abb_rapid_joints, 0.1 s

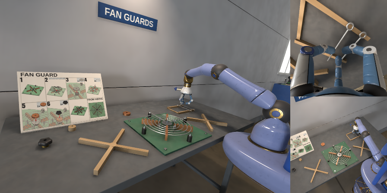R joints -7 60 -38 54 33 75 66, 665 -99 53, -1 0 -100, 0 -100 0, 20, tips 0 -18 132, 15 9 132, -16 9 132. Torso joints 515. Base. Camera -95 904 395, 77 -59 -25, -58 -81 10
MoveAbsJ [-6.6,59.8,-37.6,54.2,33.0,75.2,65.6], vmax, fine, tool0;
g_MoveTo 19.6;
Set_thumb [0.0,-18.1,132.3];
Set_index [15.1,8.6,132.3];
Set_middle [-15.6,8.8,132.4];
Set_torso [514.5];
Set_base [0.0,0.0,0.0];

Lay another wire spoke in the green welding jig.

MoveAbsJ [-6.7,61.1,-37.1,55.1,33.5,73.1,65.8], vmax, fine, tool0;
g_MoveTo 19.5;
Set_index [14.4,8.6,132.2];
Set_middle [-15.3,8.9,132.3];
Set_base [0.0,-0.1,0.0];
